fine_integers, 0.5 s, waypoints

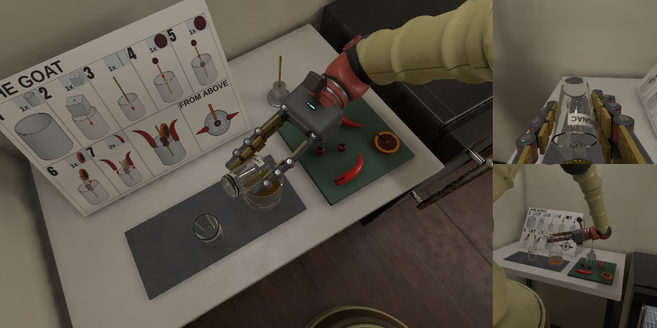R 564 259 133, -46 85 -24, 88 48 -1, 45. Camera 366 274 610, 41 -3 -91, -21 -97 -7
56419,25920,13273,-9684,-16098,-7447,4499

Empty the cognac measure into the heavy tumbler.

55555,27304,13130,-10032,-19741,-6444,3757
